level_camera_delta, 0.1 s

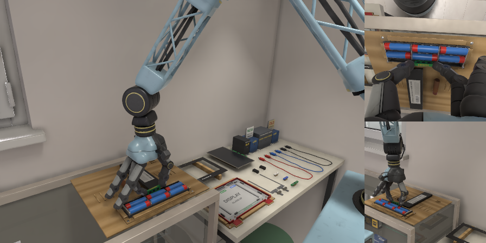R -90 423 652, 7 100 2, -78 7 -62, 44, tips 0 -39 177, 30 123 158, 0 28 178, -30 123 158. Camera 465, 0 31 95, 100 -1 0

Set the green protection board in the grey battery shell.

R498500499500500500486t500500499i500501499m500498500r500501499
